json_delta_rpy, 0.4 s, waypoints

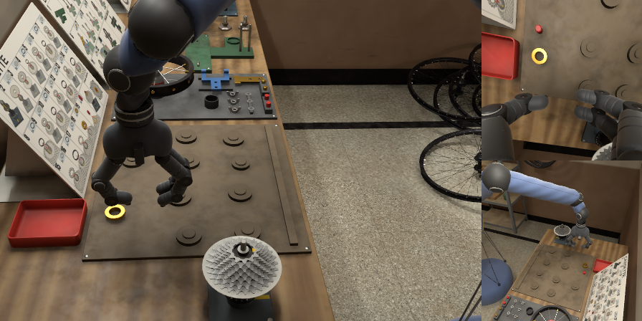R 765 -664 102, -1 1 -100, -83 55 1, 43, tips 0 -33 158, 15 32 160, -15 32 160. Base. Camera 1137 -88 728, -58 -53 -62, -70 71 4

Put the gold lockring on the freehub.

{"arm": {"position": {"x": 10.7, "y": -76.4, "z": -40.7}, "rotation": {"roll": -0.2, "pitch": -0.3, "yaw": 35.5}, "thumb": {"thumb_x": 0.0, "thumb_y": 0.2, "thumb_z": -0.1}, "index": {"index_x": 0.0, "index_y": 0.1, "index_z": 0.1}, "middle": {"middle_x": 0.0, "middle_y": -0.1, "middle_z": 0.1}}}
